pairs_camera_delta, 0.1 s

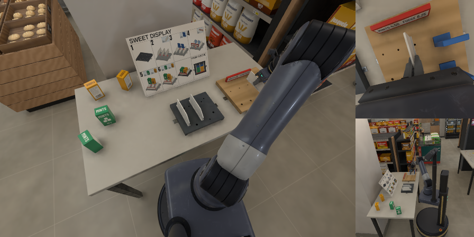R 420 -192 785, -12 24 96, 91 -36 21, 3. Base. Head -9 58. Camera 1505, 0 -52 -85

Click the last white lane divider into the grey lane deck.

position x=-37 y=+7 z=-16 rotation rx=+0.0 ry=-0.1 rz=+0.0 grip=-3 | base forward=+0 left=+0 turn_left=+0.0 | head pan=-0.1 tilt=-0.1
